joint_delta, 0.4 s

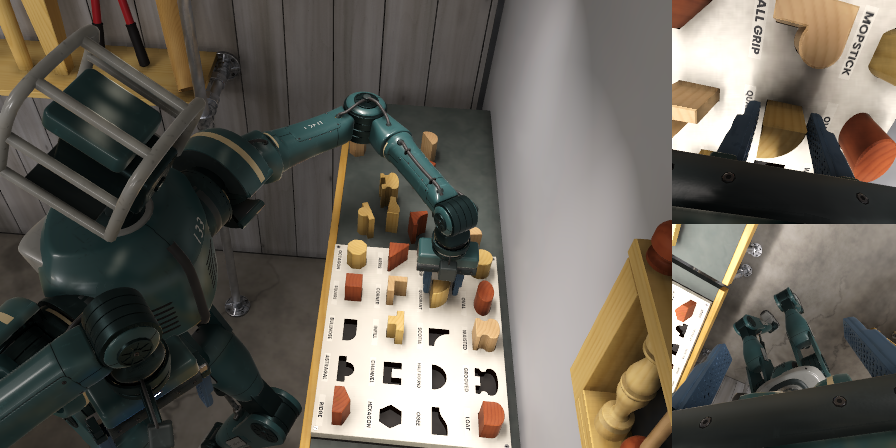R joints 149 54 -103 115 -43 107 -95, 290 -218 367, 0 0 -100, -35 -94 0, 110. L joints 74 71 -78 104 85 -89 147, 428 374 56, -1 0 -100, 91 41 0, 46. Torso joints 348. Base. Camera 649 -426 1124, -34 58 -74, 86 51 1

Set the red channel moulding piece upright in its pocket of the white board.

R501498501497501502500500 L560573498515543458527500 T499 B500500500
